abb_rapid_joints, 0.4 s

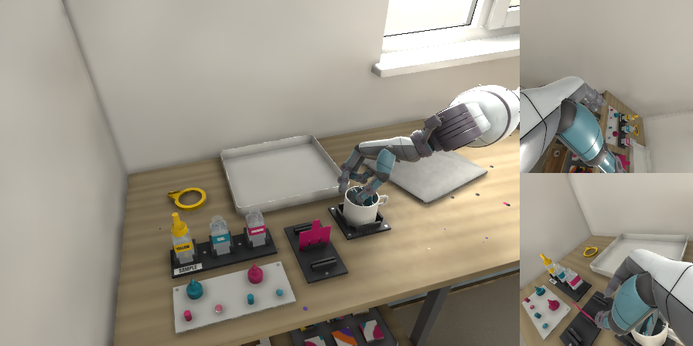R joints -17 94 78 133 62 -64 117, 714 -342 147, 49 55 -68, 70 -71 -7, 17, tips 21 32 153, 23 84 155, 8 54 93. L joints 105 70 -12 134 88 -73 133, 618 212 356, 35 -92 -18, -82 -39 43, 119, tips 21 13 152, 30 -130 154, 6 -130 154. Torso joints 150. Base. Camera 821 304 670, 14 -79 -59, -99 -13 -6
T_ROB_R: MoveAbsJ [-17.4,93.9,77.8,132.7,62.5,-64.4,116.6], vmax, fine, tool0;
T_ROB_R: g_MoveTo 16.7;
T_ROB_R: Set_thumb [21.2,32.1,153.4];
T_ROB_R: Set_index [22.6,84.3,154.6];
T_ROB_R: Set_middle [8.1,54.2,92.9];
T_ROB_L: MoveAbsJ [104.8,70.3,-12.5,133.9,88.5,-73.4,132.9], vmax, fine, tool0;
T_ROB_L: g_MoveTo 119.0;
T_ROB_L: Set_thumb [21.4,13.5,151.9];
T_ROB_L: Set_index [29.9,-129.6,153.6];
T_ROB_L: Set_middle [5.8,-130.1,154.5];
Set_torso [149.6];
Set_base [0.0,0.0,0.0];

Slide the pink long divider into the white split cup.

T_ROB_R: MoveAbsJ [-20.5,105.5,80.2,135.4,52.8,-84.3,141.8], vmax, fine, tool0;
T_ROB_R: g_MoveTo 17.0;
T_ROB_R: Set_thumb [21.0,32.3,153.3];
T_ROB_R: Set_index [22.4,84.2,154.6];
T_ROB_R: Set_middle [8.0,54.3,93.1];
T_ROB_L: MoveAbsJ [104.8,70.3,-12.4,133.9,88.5,-73.4,132.8], vmax, fine, tool0;
Set_base [0.1,-0.1,0.0];
